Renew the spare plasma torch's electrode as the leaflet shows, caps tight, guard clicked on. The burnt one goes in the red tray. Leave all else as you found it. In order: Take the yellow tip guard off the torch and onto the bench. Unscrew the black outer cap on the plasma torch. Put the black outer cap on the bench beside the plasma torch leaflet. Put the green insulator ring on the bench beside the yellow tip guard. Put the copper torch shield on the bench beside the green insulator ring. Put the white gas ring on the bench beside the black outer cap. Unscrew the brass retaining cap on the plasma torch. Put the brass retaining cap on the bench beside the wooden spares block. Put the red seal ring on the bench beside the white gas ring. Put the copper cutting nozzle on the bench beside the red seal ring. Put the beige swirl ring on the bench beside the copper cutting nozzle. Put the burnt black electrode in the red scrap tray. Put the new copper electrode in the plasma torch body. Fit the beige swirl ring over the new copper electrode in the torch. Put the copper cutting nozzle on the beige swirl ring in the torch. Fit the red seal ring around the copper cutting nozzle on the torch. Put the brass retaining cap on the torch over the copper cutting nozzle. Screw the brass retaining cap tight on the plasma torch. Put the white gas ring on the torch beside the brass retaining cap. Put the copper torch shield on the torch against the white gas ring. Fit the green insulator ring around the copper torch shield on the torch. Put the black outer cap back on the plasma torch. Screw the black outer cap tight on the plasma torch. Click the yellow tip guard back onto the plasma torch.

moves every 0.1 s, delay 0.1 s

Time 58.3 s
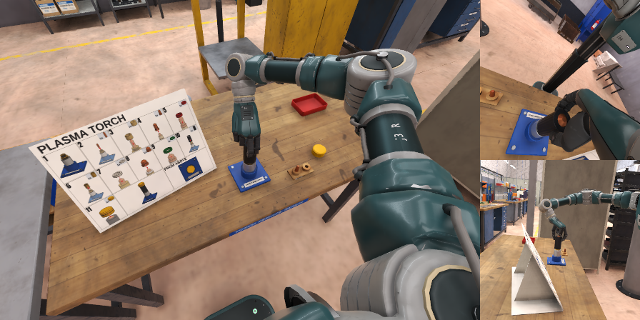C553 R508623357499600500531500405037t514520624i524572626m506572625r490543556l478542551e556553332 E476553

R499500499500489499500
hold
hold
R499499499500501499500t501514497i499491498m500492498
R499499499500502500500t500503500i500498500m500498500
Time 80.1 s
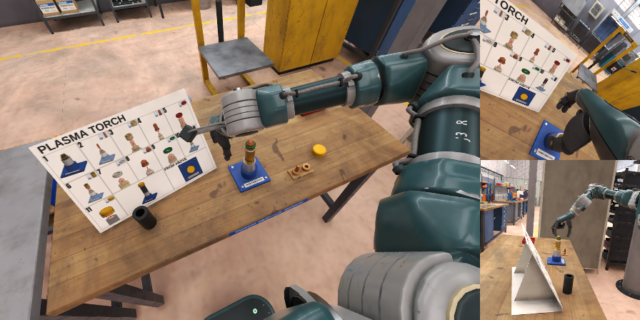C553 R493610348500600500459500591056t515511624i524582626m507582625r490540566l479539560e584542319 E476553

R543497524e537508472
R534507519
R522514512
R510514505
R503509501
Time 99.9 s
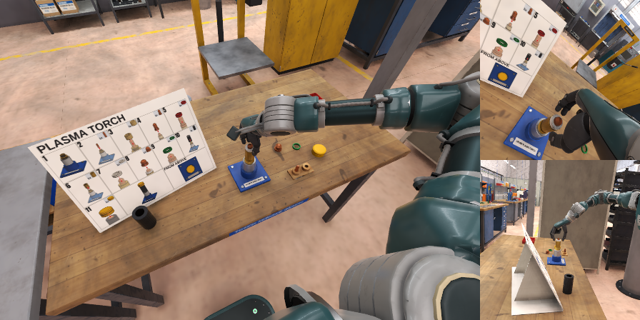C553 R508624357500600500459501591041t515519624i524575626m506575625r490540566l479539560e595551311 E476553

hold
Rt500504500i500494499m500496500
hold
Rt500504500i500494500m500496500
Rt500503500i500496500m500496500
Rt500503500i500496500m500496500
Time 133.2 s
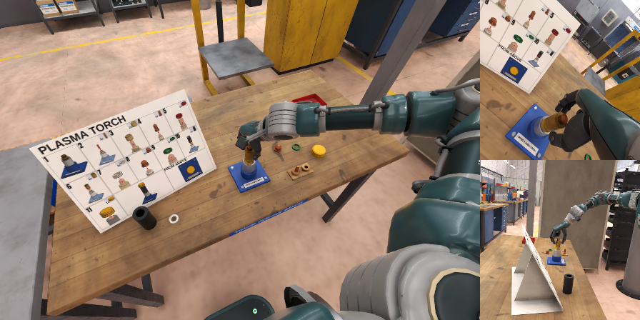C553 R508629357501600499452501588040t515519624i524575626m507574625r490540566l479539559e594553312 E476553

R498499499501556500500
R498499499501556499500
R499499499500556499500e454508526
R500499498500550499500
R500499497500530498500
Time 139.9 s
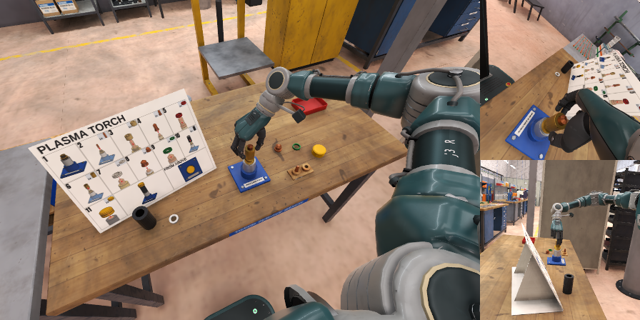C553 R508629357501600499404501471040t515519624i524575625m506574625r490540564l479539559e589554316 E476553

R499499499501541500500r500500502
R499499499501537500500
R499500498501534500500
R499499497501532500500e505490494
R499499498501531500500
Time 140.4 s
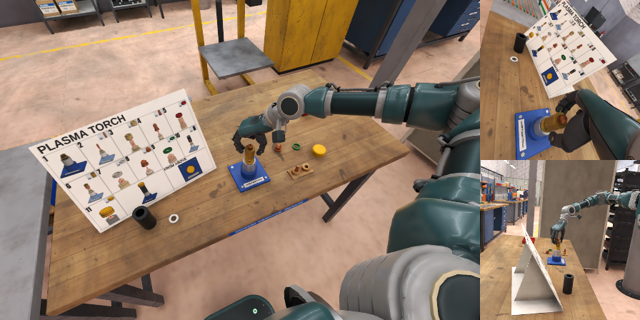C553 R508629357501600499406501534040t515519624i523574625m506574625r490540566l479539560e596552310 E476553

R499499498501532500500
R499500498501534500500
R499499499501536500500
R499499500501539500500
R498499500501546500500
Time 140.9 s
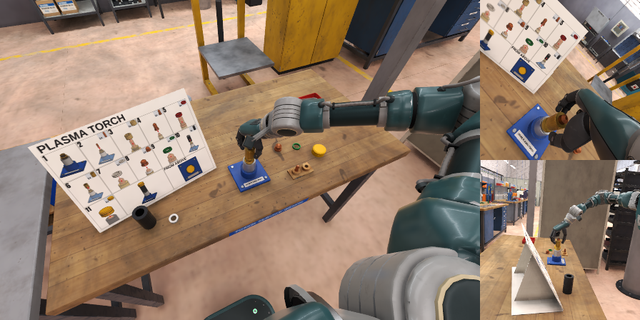C553 R508628357501600499440501580040t515519624i523574625m506574625r490540566l479539560e596551310 E476553

R498499499501553500500e469503525
R498499499501556500500
R499499499501556499500
R500500499500556499500e454507526
R500499498500550499500
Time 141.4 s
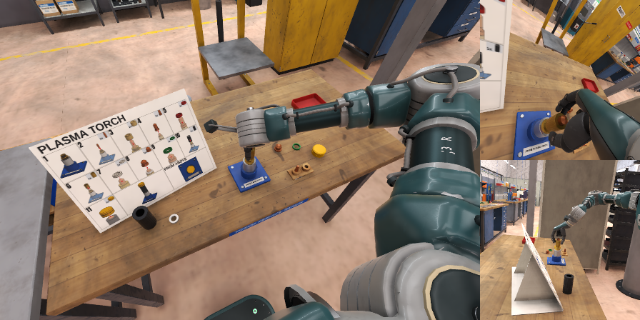C553 R508629357499600500535500594040t515519624i523574625m506574625r490540566l479539560e576555325 E476553

R499499498500530499500
hold
hold
hold
hold
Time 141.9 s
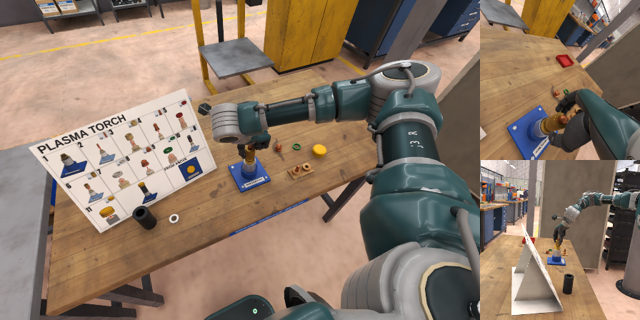C553 R508629357500600500566500575040t515519624i523574625m506574625r490540566l479539560e570557327 E476553

Rt500501500m500499500
Rt500505500i500496500m500495500
hold
Rt500505500i500496500m500495500
Rt500504500i500496500m500495500
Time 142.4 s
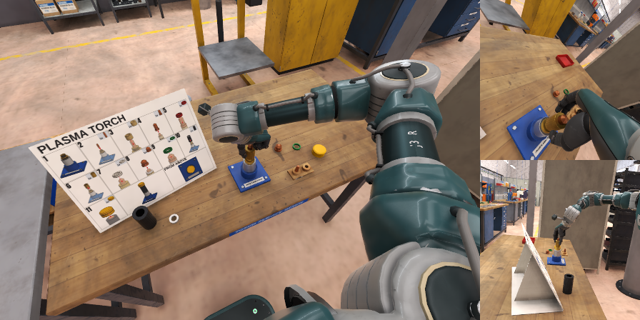C553 R508629357500600500566500575033t515522624i523571625m506571625r490540566l479539560e570556327 E476553

Rt500504500i500496500m500495500
Rt500504500i500496500m499500500
Rt500501499i500501500m500499499
Rt500508498i500498499m500496498r500500499l500500499
Rt501512497i499495499m500493498r500500497l501500497
hold
Rr500500497
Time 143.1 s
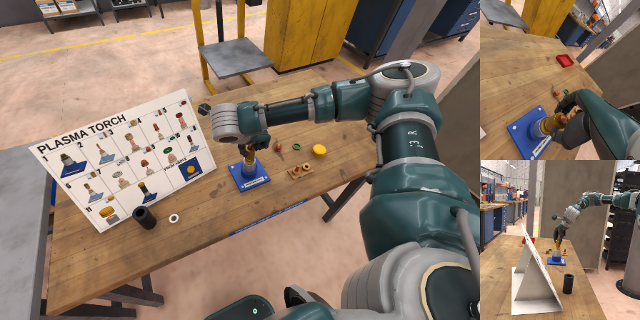C553 R508629357500600500566500575026t515526624i523568625m506568625r490540565l479539559e570557327 E476553

Rr500500497l501500498
Rl500500498
Rr500500497l500500498
Rr500500497l500500498
R500498499500495500500
R500496499500487500500r500501498l500501498
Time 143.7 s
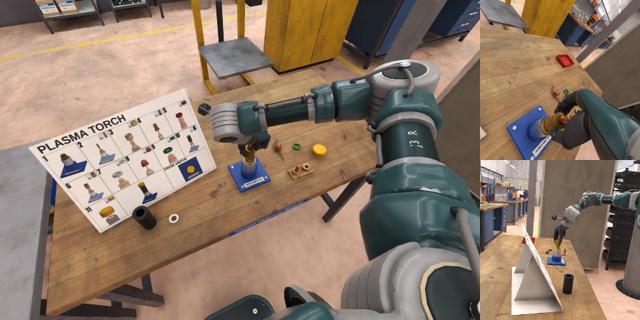C553 R508629357500600500566500575026t515526624i523567625m506567625r490540559l479539554e569556327 E476553

R501496499500473500500
R500496499500460500500t499513497i500495499m500494498l500501498e535491483
R500496499500451500500t499515496i500494498m500493497r499501499e541490477
R500497499500449501500t499517495i500493498m500492497l500501499e542493473
R500497499500448501500i499493498r500501499l500501499
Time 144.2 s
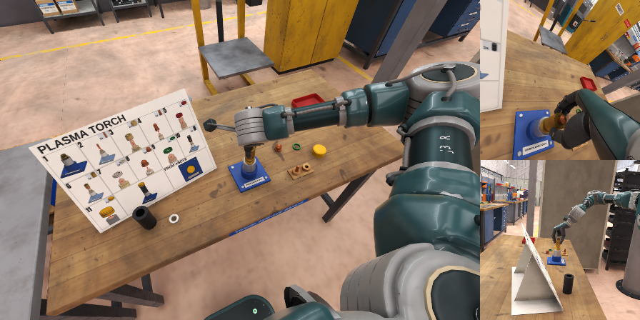C553 R508628357501600499501501600025t516526624i524567625m506566625r490541557l478541552e586553318 E476553

R500497499500448501500r500501499
R499497499500452501500
R499498499500459501500
R500498499500463501500
R500498499500466501500
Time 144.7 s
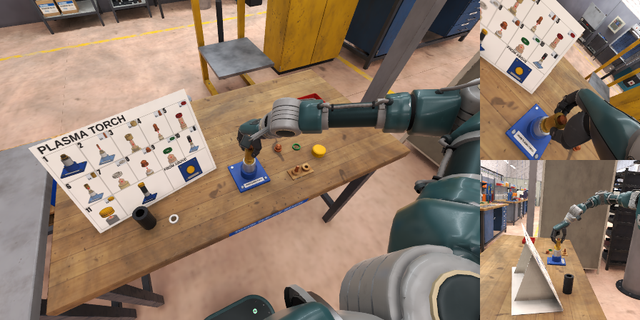C553 R508628357501600499429501570025t516527624i524567625m506567625r490542556l478542551e597552309 E476553

R500498499500468501500
R499497499500473501500t498515496r500501499
R499497499500479501500
R499497499500487500500
R499499498t499513497i499494499m500493498
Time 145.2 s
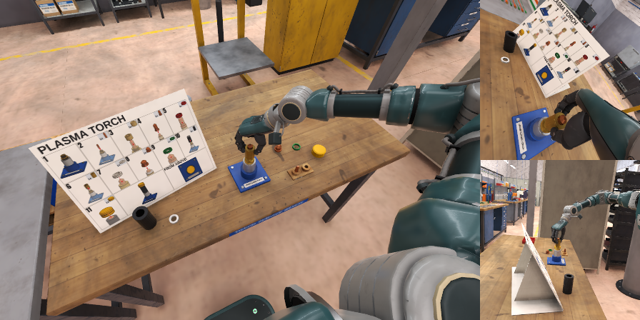C553 R508628357500600500407500536025t515527624i524567625m506567625r490543556l478542551e597552309 E476553

Rt500510498i499496499m500494498
hold
R499499499500500500500
Rt501511497
hold
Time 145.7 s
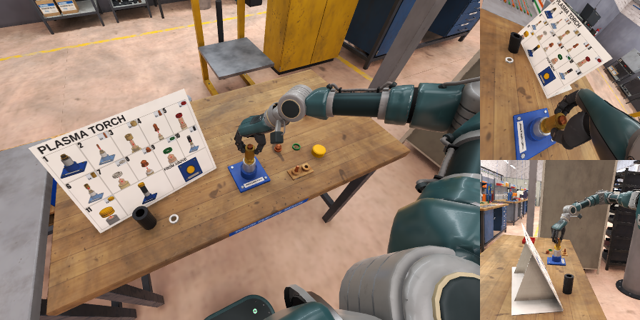C553 R508628357500600500406500533026t514526624i523567625m506567626r490543555l478542551e596552310 E476553

hold
R500492498500505500500
R500483498500511500500e502485496
R500474498500513500500
R499468499500513500500t501512497i499495498
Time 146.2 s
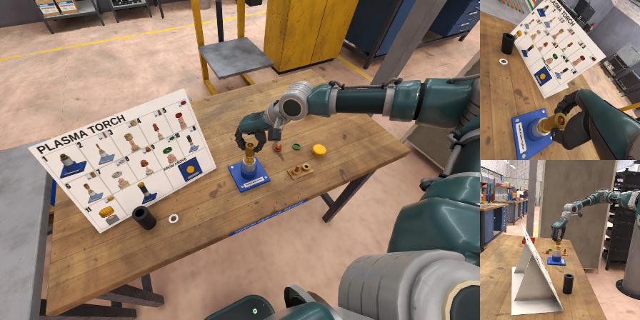C553 R508621357500600500410500544025t514527624i523567625m506567626r490543555l478542551e597546308 E476553

R499467499500513500500t501513496i499494498m500493497
R501467500500514500500t501515496i499493498m500492497
R510470503500514499500t501516496m500491497
R520475508500513499500
R532490513500513500500
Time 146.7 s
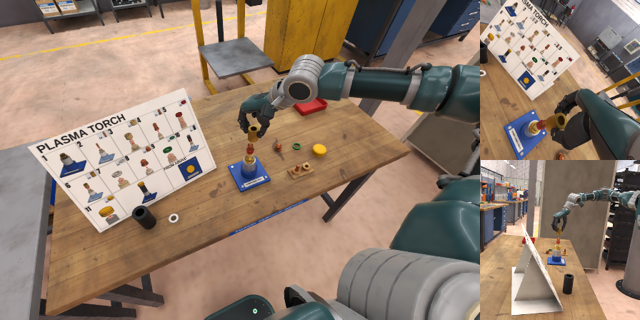C553 R511607359500600500422501563025t514527624i523567625m506567625r490543555l478542551e600545305 E476553

R539508516500513500500
R533529513500513500500e510508488
R522545508501513499500e504508497
R514553504501513499500e498510504
R512555504500513499500
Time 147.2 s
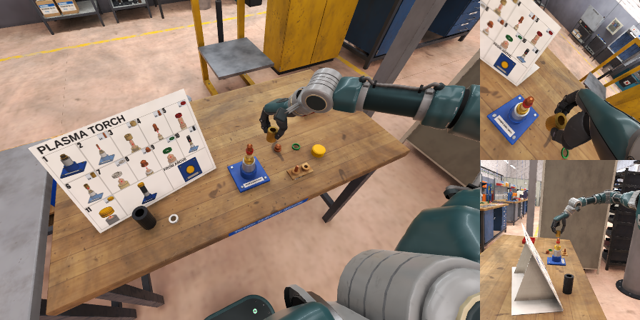C553 R527623366500600499441501581025t514527624i523567625m506567625r490543555l478542551e605551299 E476553

R512554504500513500500
R513553504501513500500
R512549503501511500500
R510544502501507500500
R508534501501504500500
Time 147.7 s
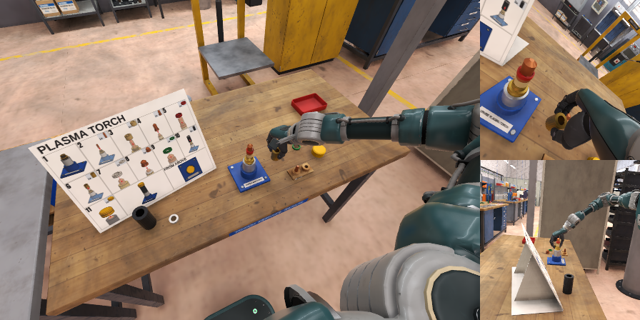C553 R532647368500600499457501590025t514527624i523567625m506567625r490543555l478542551e601555304 E476553

R505524501t502516496
R502512501
R500505499
hold
hold
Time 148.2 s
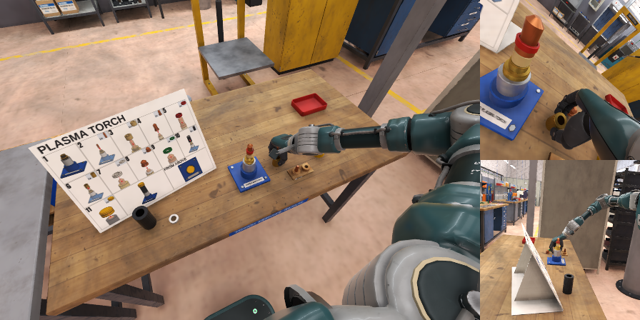C553 R534656369500600500459500591025t515527624i523567625m506567625r490543555l478542551e599559307 E476553

hold
R500501499t501508498i499496499m500496498
Rt499500500i500499500m500499500
Rt500499500i500501500m500501500
Rt500499500i500502500m500502500
Rt500499500i500503500m500503500
Rt500498500i500503500m500503500
Rt500493500i500507500m500507500r500499504l500499503
hold
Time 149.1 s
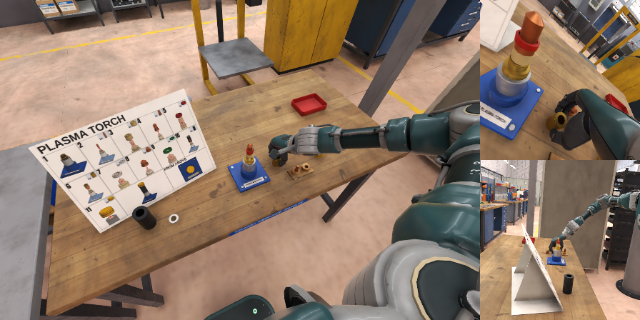C553 R535656369500600500459500591034t515522624i524572625m506572625r490542556l478541551e599559307 E476553

Rr500498507l501498506
Rr500499504l500499504
Rl500500503
Rr500500502l500500502
R500498498r500499503
Rr500500502
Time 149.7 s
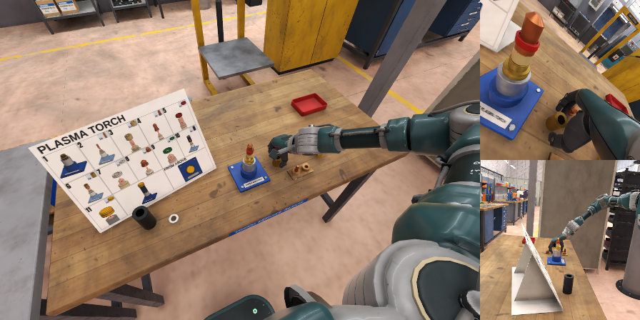C553 R535656369500600500459500591043t515518624i524576625m506576625r490541563l478540558e599559306 E476553

R499495498r500500502l501500501
R499490499e501492500
R499481499e504492496
R498472499l500499501e509492491
R495465496e510495488
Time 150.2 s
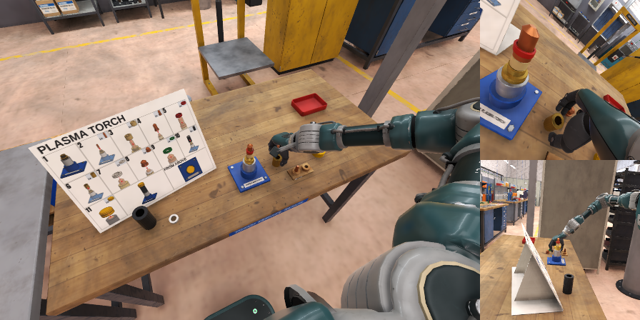C553 R534651369500600500459500591043t515518624i524576625m506576625r490540566l479540559e601556304 E476553

R489460494
R485457492
R481454492
R480452491
R480451491
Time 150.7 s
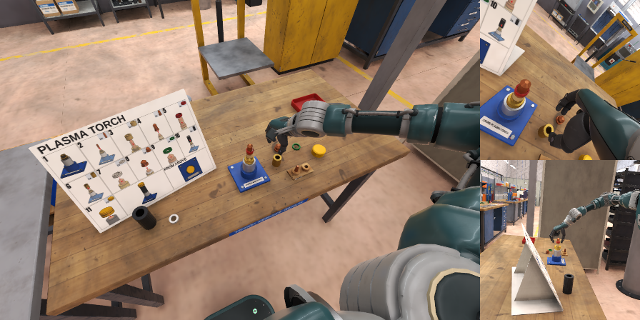C553 R529632367500600500459500591043t515517624i524576625m506576625r490540566l479539560e604554301 E476553

R476456488
R469464485
R464480483e485489517
R464497484e481492521
R471509487
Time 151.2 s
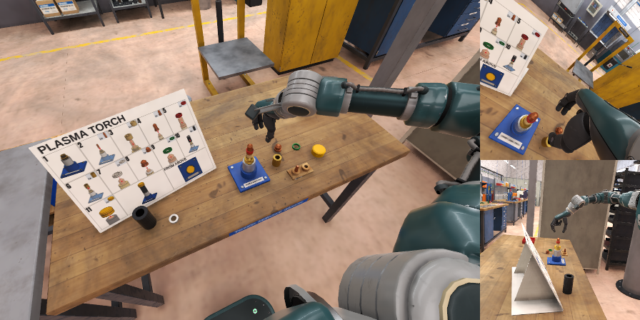C553 R514612360500600500459500591043t515517624i523576625m506576625r490540566l479539560e599548307 E476553

R482515491
R492514495
R498508497
hold
R499500498
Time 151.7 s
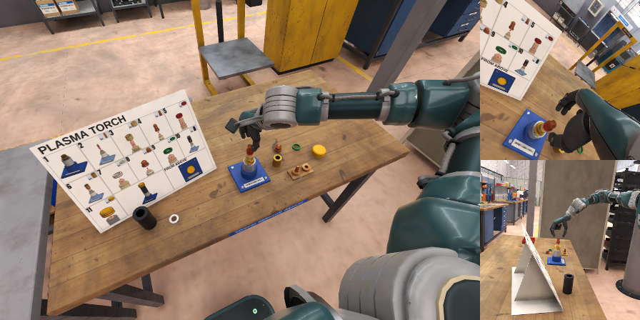C553 R508618357500600500459500591043t515517624i523576625m506576625r490540566l479539560e595550311 E476553

hold
hold
hold
R500506499t500505500i500496500m500495500
R501513499
R501519499
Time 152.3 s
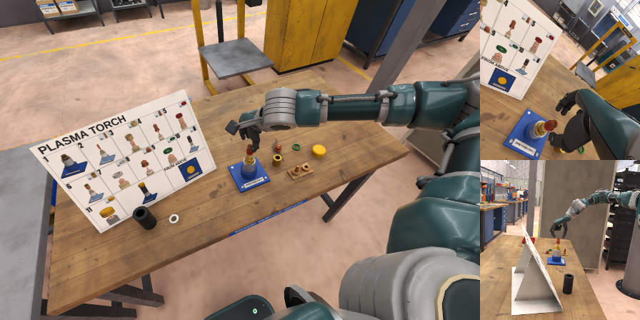C553 R508621357500600500459500591037t515521624i523573625m506572625r490540566l479539560e595551311 E476553

R500520499t500504499
R500516499500500500500t500501500
R500509499t500504499i500499500m500498499
R500504499t501509499i500496500m500495499r500500497l501501498
Rt500500501i500501500m501500500r499500500l500501500
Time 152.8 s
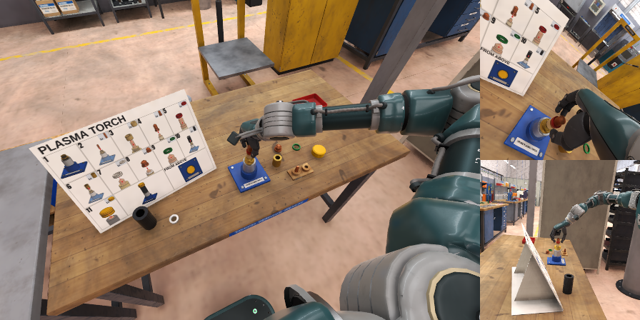C553 R508628357500600500459501591031t515525624i523572625m506570625r490540566l479539560e594553312 E476553

Rt500496501i500500501m500502501r500500501
Rl500500501
hold
Rt500504500i500497500m500497500
Rt500506500i500493500m500495500
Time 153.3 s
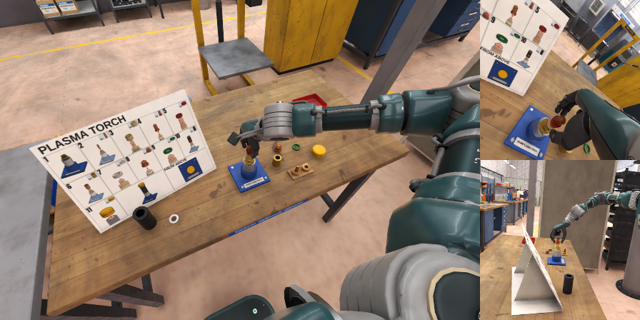C553 R508628357500600500459500591033t515523625i523571626m506571625r490540566l479539560e594553312 E476553

R499499498m500495500
Rt500505500i500493500m500495500
Rt500504500i500493500m500495500
Rt500504500i500493500m500495500
Rt500501499i500497499m500499499
